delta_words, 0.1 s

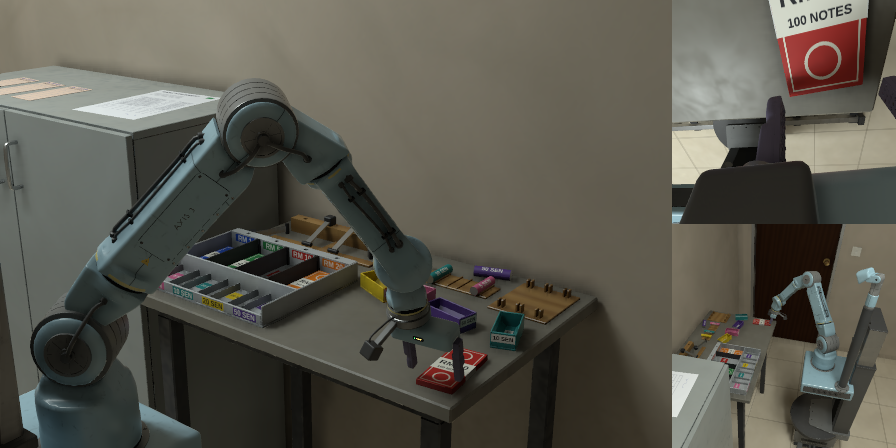R 122 682 1311, 14 97 22, 84 0 -54, 72. Base. Camera 724, 0 32 95, 100 1 0

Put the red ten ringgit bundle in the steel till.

R right 3 down 15 away 3
